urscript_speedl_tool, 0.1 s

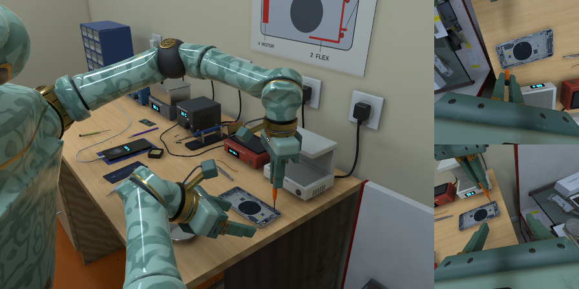R 28 447 549, 73 56 39, 48 -1 -88, 80. L 123 435 661, 0 100 0, -19 0 98, 10. Base. Camera 529, -1 46 89, 100 2 0

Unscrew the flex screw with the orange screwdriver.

speedl(in_tool([0.000, 0.000, 0.000, 0.00, 0.00, 0.00]), a=5) # right
rq_move(69) # right
speedl(in_tool([-0.003, 0.010, 0.010, 0.00, 0.00, 0.00]), a=5) # left
rq_move(255) # left
set_base([0.000, 0.000, 0.00])
